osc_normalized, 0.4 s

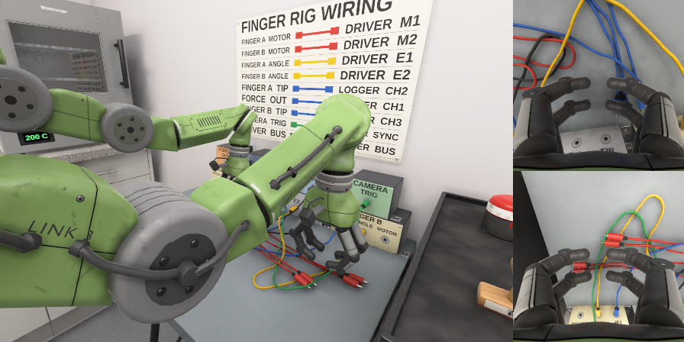R 477 -243 59, 0 0 -100, 1 100 0, 21, tips 19 -18 131, 18 18 131, -18 18 131, -18 -18 131. L 587 109 23, -13 2 -99, 23 97 -1, 20, tips 19 18 131, 18 -18 130, -18 -18 131, -18 18 131. Base. Camera 86 -402 370, 73 61 -32, 65 -76 1

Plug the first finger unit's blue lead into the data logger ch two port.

[0.003, 0.000, -0.002, 0.000, 0.000, 0.000, 0.67, 0.000, 0.000, 0.000, 0.000, 0.000, 0.000, 0.000, 0.000, 0.000, 0.000, 0.000, 0.000, -0.047, 0.104, 0.001, 0.048, 0.282, 0.153, 0.68, 0.000, 0.000, 0.000, 0.000, 0.000, 0.000, 0.000, 0.000, 0.000, 0.000, 0.000, 0.000, 0.000, 0.000, 0.000]
